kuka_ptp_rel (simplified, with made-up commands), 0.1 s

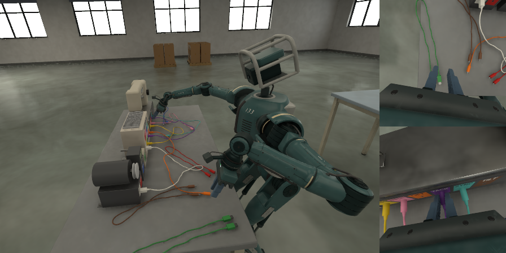R joints 95 60 -113 49 -63 42 -21, 627 -577 53, 61 0 -79, 0 -100 0, 12. L joints 113 96 -93 131 -89 87 26, 355 371 159, 37 -6 -93, -17 -99 -1, 23. Torso joints 346. Base. Camera 484 880 672, -9 -89 -45, -99 11 -3

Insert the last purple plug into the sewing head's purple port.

R: PTP_REL {A1 -0.05, A2 -0.08, A3 0.10, A4 -0.15, A5 0.05, A6 0.15, A7 -0.44}
R: GRIP(29.5)
